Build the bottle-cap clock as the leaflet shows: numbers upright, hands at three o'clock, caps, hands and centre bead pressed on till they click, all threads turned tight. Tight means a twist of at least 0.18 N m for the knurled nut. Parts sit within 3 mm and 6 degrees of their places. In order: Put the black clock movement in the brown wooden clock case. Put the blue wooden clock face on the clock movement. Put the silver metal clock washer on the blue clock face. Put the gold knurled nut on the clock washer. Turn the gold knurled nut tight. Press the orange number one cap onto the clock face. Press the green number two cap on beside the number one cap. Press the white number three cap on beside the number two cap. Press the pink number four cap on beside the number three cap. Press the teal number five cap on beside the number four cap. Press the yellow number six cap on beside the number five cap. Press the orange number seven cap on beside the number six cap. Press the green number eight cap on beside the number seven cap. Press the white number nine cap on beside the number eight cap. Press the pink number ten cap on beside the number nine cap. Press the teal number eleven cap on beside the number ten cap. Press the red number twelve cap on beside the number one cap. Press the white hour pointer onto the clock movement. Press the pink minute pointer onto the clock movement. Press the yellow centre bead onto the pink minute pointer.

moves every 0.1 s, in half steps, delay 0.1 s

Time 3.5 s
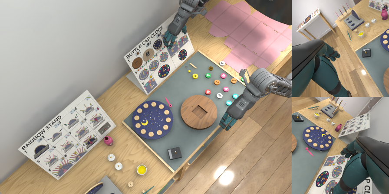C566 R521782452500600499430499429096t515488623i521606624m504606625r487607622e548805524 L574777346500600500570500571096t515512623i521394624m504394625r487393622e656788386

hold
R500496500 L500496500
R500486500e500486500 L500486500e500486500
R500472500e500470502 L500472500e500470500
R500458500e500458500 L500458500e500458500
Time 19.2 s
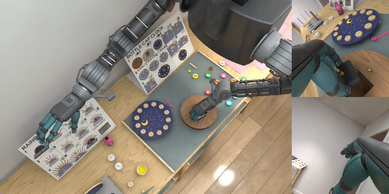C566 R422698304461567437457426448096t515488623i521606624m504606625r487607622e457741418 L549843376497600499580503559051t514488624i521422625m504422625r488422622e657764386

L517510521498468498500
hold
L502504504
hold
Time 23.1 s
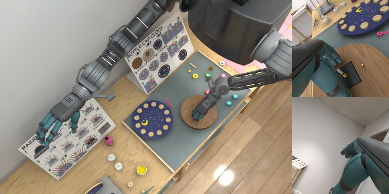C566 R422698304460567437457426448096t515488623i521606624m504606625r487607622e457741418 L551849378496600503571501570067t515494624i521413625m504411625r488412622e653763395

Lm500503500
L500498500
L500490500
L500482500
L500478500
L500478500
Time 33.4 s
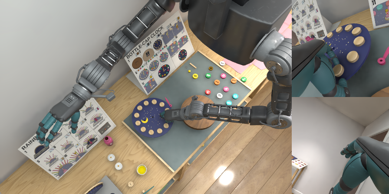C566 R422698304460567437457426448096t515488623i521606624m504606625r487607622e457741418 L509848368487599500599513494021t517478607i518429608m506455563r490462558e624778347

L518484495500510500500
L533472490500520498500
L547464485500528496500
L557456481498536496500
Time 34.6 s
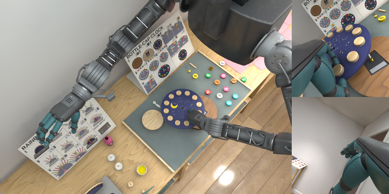C566 R422698304460567437457426448096t515488623i521606624m504606625r487607622e457741418 L542833359494600505564508424021t517478607i518429608m506455563r490462558e631745306

L552498495502546500500
L544500498502540500500
L534500500502534500500
L524500501502524500500
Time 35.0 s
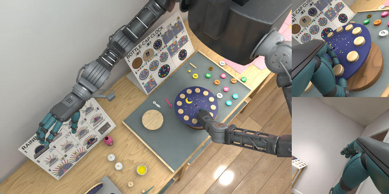C566 R422698304460567437457426448096t515488623i521606624m504606625r487607622e457741418 L553833358496600507535508407021t517478607i518429608m506455563r490462558e632740304

L516500501502516500500
hold
hold
L500498500
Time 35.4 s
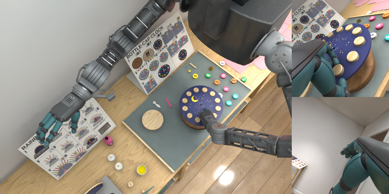C566 R422698304460567437457426448096t515488623i521606624m504606625r487607622e457741418 L555833358496600508528508404021t517478607i518429608m506455563r490462558e632740303

L500498500
L500500500
L498506500502500498500
L498514498
L498518498
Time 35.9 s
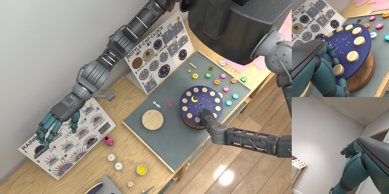C566 R422698304460567437457426448096t515488623i521606624m504606625r487607622e457741418 L555834358497600508528508404021t517478607i518429608m506455563r490462558e631741304

L498518498
L498518498500498500500
L496518498
L498518498
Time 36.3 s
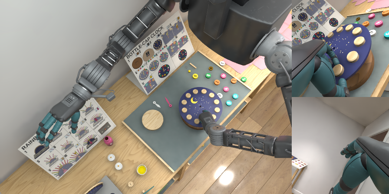C566 R422698304460567437457426448096t515488623i521606624m504606625r487607622e457741418 L555838357497600508529508405021t517478607i518429608m506455563r490462558e629743304

L498518498
L500514498
L500510498
L500510500
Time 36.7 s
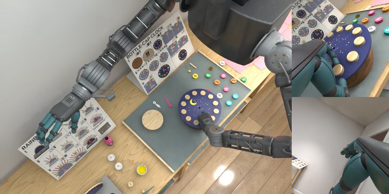C566 R422698304460567437457426448096t515488623i521606624m504606625r487607622e457741418 L555842357498600508529508405021t517478607i518429608m506455563r490462558e628745305

L498512500
L498514500
L500514500
L500514500
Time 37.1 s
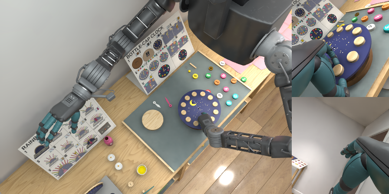C566 R422698304460567437457426448096t515488623i521606624m504606625r487607622e457741418 L554844357498600508529508405021t517478607i518429608m506455563r490462558e627747306

L500512500
hold
L500500502
hold
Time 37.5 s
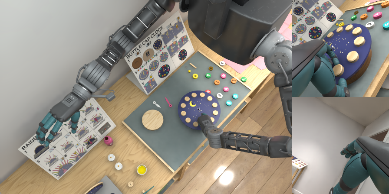C566 R422698304460567437457426448096t515488623i521606624m504606625r487607622e457741418 L554847357498600508529508405021t517478607i518429608m506455563r490462558e627747306

hold
L500500500
L500502502
L500504502
L500504502498500500500
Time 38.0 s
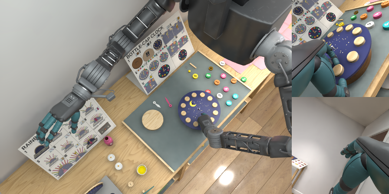C566 R422698304460567437457426448096t515488623i521606624m504606625r487607622e457741418 L554847357498600508529508405021t517478607i518429608m506455563r490462558e627748306

L500502500496500500500
L500502500496500498500
L500506500496500498500
L500508500496500498500
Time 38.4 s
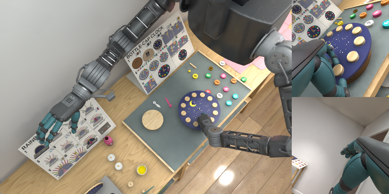C566 R422698304460567437457426448096t515488623i521606624m504606625r487607622e457741418 L554848357498600505529505404021t517478608i518429607m506455563r490462558e626748306

L500508500
L500508500498500500500
L500498500502500500500
hold
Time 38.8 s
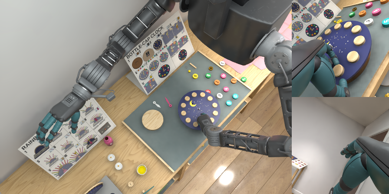C566 R422698304460567437457426448096t515488623i521606624m504606625r487607622e457741418 L554849358498600504529504404021t517479609i518430606m506455563r490462558e626748307

L500498500500500500500
hold
hold
hold
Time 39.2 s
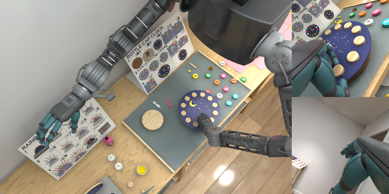C566 R422698304460567437457426448096t515488623i521606624m504606625r487607622e457741418 L554848357498600504529505404021t517478608i518429607m506455563r490462558e626748307

L500498500
L500496502498500498500
L502492502496500496500
L502490504496500496500
L502494502496500498500
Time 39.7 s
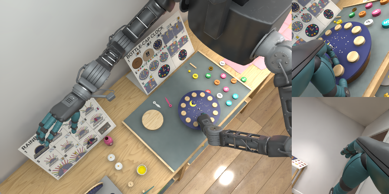C566 R422698304460567437457426448096t515488623i521606624m504606625r487607622e457741418 L555847358500600502529502404021t517478608i518429607m506455563r490462558e626748306

L500498500494500498500
L500500502
L498504502496500498500
L498508500
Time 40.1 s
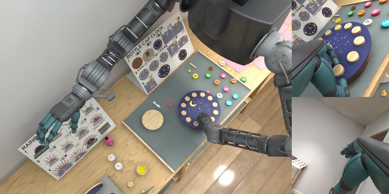C566 R422698304460567437457426448096t515488623i521606624m504606625r487607622e457741418 L555847358501600499529499404021t518478608i518429607m506455563r490462558e625748306

L498508500496500500500
L500498502500500500500
hold
hold
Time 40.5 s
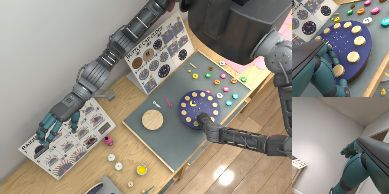C566 R422698304460567437457426448096t515488623i521606624m504606625r487607622e457741418 L555847358502600498529498404021t518479609i518430607m506455563r490462558e625748306

hold
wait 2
L498500500
L500502500504502500500
L500502500506502498500
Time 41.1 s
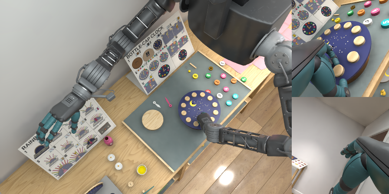C566 R422698304460567437457426448096t515488623i521606624m504606625r487607622e457741418 L555847358502600499529498404021t518479609i518430607m506455563r490462558e625748306

L502500500502500498500
L502500500496500498500
L500502502494500498500
L498504502
